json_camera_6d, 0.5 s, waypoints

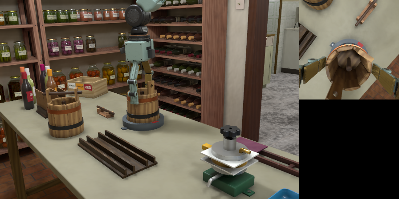R -32 -13 1254, 4 96 28, 36 -28 89, 151. Base. Camera 1243, -4 -96 -28
{"arm": {"position": [-0.032, -0.013, 1.254], "rotation": [-0.931, -0.067, 0.358, 0.362, -0.279, 0.889], "gripper": 0.151}, "base": [0.000, 0.000, 0.000]}

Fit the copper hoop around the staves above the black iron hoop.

{"arm": {"position": [-0.033, -0.016, 1.253], "rotation": [-0.441, -0.235, 0.866, 0.897, -0.160, 0.413], "gripper": 0.151}, "base": [0.000, 0.000, 0.000]}
